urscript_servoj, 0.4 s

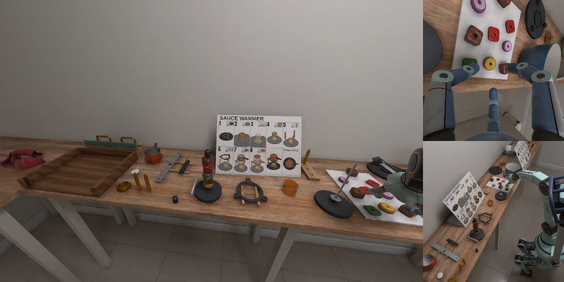R joints 43 3 102 -1 27 71, 421 -402 107, 37 -51 -78, -41 -84 35, 57, tips 0 -37 147, 32 18 147, -32 18 147. Torso joints 78. Base. Camera 96 210 490, 88 0 -47, 0 -100 0
servoj([0.7554, 0.0484, 1.7884, -0.0095, 0.4731, 1.2364])
rq_move(153)
set_thumb([0.000, -0.037, 0.147])
set_index([0.032, 0.018, 0.147])
set_middle([-0.032, 0.018, 0.147])
set_torso([0.078])
set_base([0.000, 0.000, 0.0000])

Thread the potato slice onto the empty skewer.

servoj([0.7655, 0.0353, 1.7877, 0.0105, 0.4844, 1.2138])
rq_move(152)
set_index([0.031, 0.019, 0.147])
set_middle([-0.031, 0.019, 0.147])
set_torso([0.067])
set_base([0.000, 0.000, -0.0001])
